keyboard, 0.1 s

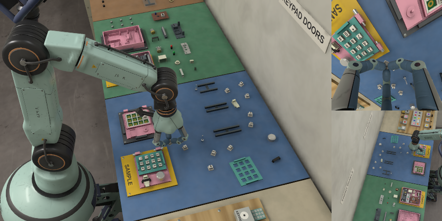R -41 882 663, 1 100 0, 75 -1 66, 7, tips 0 -11 133, 10 5 133, -11 6 133. Base. Camera 936, -5 74 67, 100 6 0

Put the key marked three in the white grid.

> a14 w20 q10 x7
